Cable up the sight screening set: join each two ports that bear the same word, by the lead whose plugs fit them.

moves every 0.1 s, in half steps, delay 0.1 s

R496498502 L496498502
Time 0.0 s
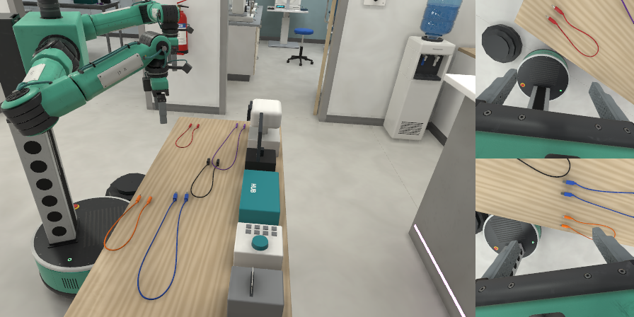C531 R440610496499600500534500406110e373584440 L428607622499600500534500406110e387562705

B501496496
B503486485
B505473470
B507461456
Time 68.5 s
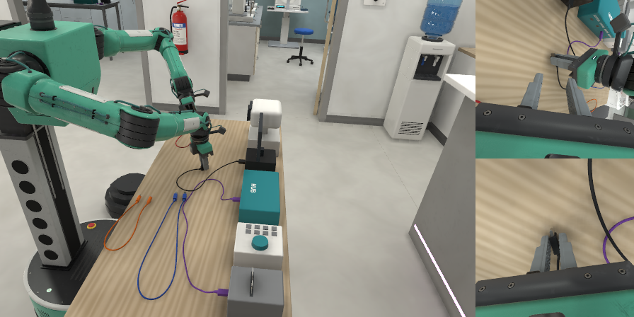C531 R472684536505600503551500414014e436598455 L461656566535565432495429429036e405590682

R497502499483500531500
R497500499481500532500
R498500496481500532500
R497498499482500528500
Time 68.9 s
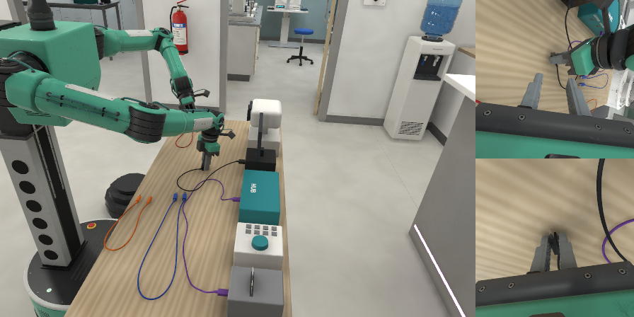C531 R472685536481598489551500414014e437601468 L461656566535565432495429429036e405590682

R497498499488500518500
hold
hold
hold
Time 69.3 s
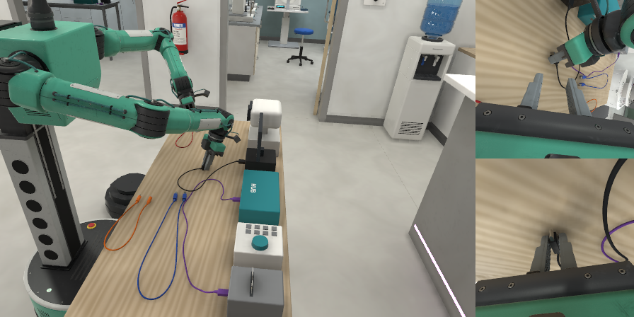C531 R472685536470594483551500414014e437602473 L461656566535565432495429429036e405590682

hold
hold
R500498500500492500507e500494511
R503498501500484500500
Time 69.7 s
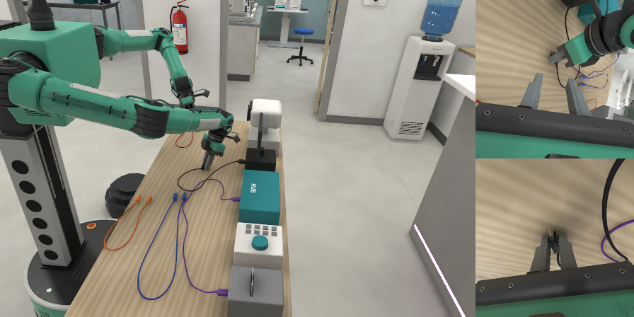C531 R472685536470594482553500415021e437601474 L461656566535565432495429429036e405590682

R511498504500484500500
R515498509500486500500
R511498506
hold
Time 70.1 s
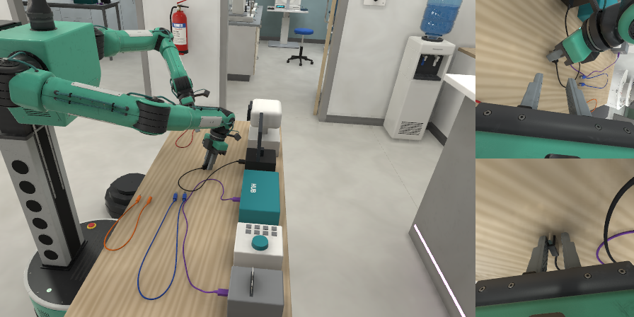C531 R474685538472594479561500420021e437601479 L461656566535565432495429429036e405590682

hold
hold
R497498499501500497479
hold
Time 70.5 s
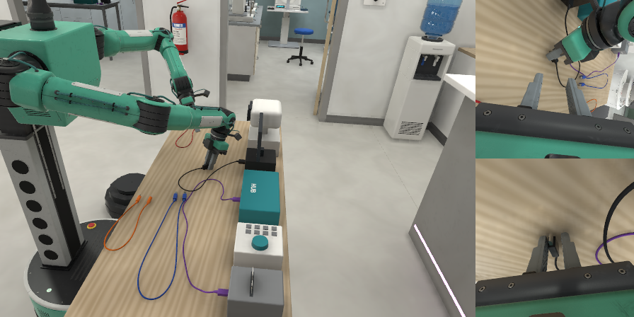C531 R475685538473594479561500420017e437601478 L461656566535565432495429429036e405590682

R497498499500500500500
hold
R497488499503504503500 L495498489
R496468500512512508500 L494498476
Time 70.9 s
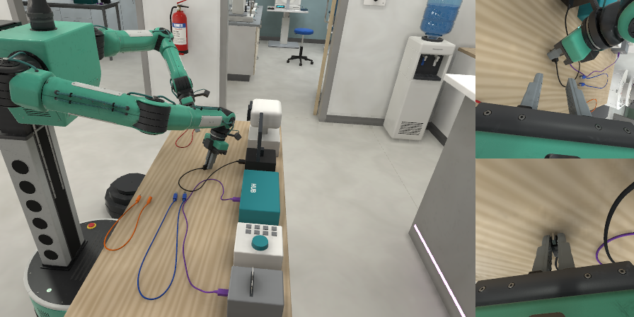C531 R474684538472594480560501420010e437601478 L461656565535565432495429429036e405590682

R490454498521522513500 L494496461
R485450491529530516500 L493494449
R483458486534536518500e491510419 L490496441
R481468482538538518500e484518409 L489496435
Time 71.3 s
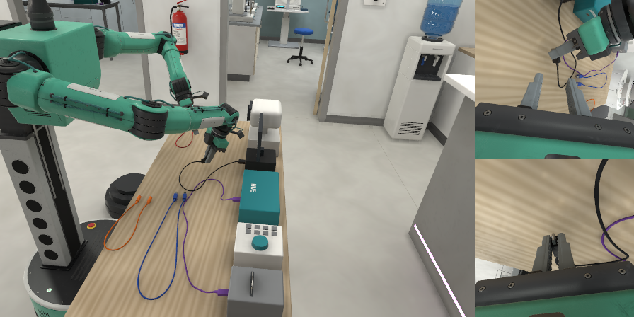C531 R472675537460592505541523412010e437601463 L460656556535565432495429429036e411595677

R479474481539538516500 L491496434
R480476478541538513500 L494498435
R483474477541538508500 L495504439
R484476479542538506500 L500510445e535524454
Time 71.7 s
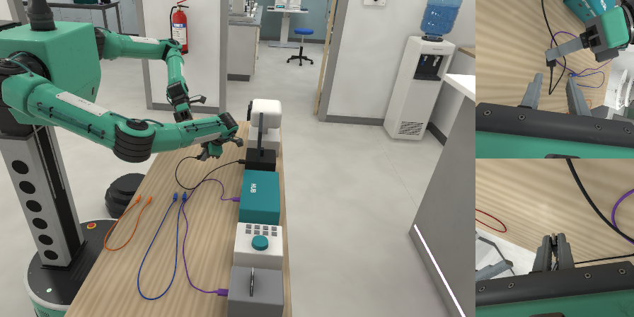C531 R469670533459581542513551415010e429607441 L459656542535565433495429429036e419601668

R487478480538534503500 L504514455e530520459
R489480481533528501500 L506516465e522518466
R492486486522520501500 L504512479e514514477
R495492493511510500500 L502506490e508506488
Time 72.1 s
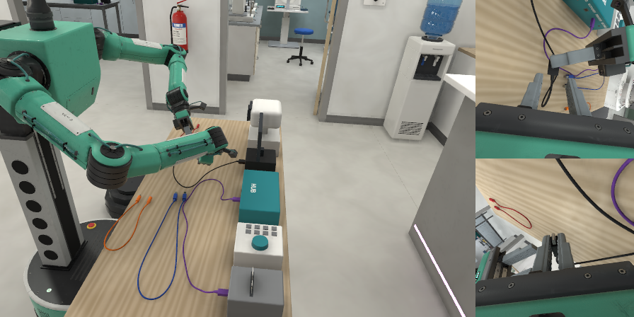C531 R467666529470567568495570429010e419614425 L460659534535565433495429429036e424605661

L500500500
R499500503500500500500
hold
R497498499
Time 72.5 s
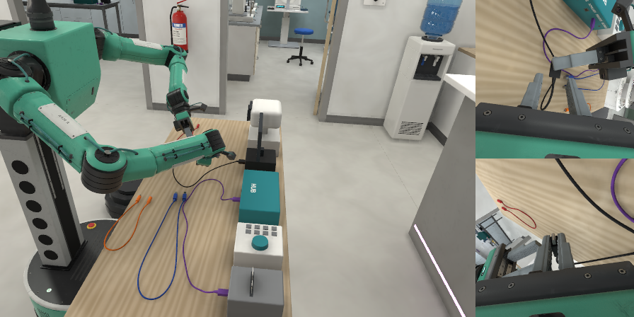C531 R467666529470566569494571430010e418615425 L461660534535565432495429429036e424605661

L498500496
L503512486
L506524473
L509526470500498500500
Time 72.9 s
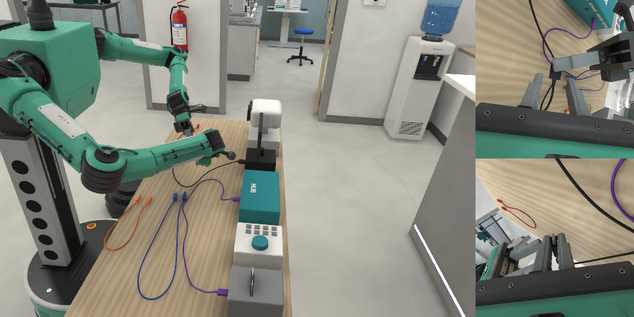C531 R466666529471566569494571430010e418615425 L461662531535565432494429429036e425608658

L510524474
L508516483
L504508489
L500504496
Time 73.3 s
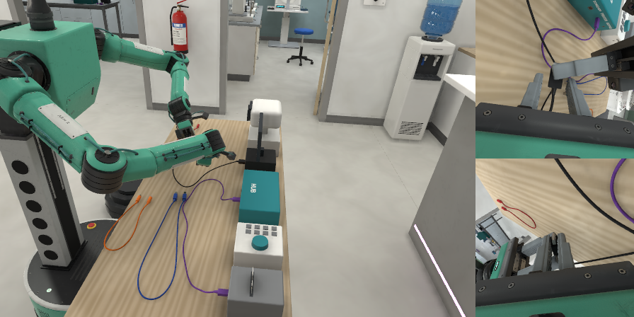C531 R467666529470566569494571430010e418615425 L464666527536565433495429429036e427611653

hold
hold
hold
L498498501500500500464
hold
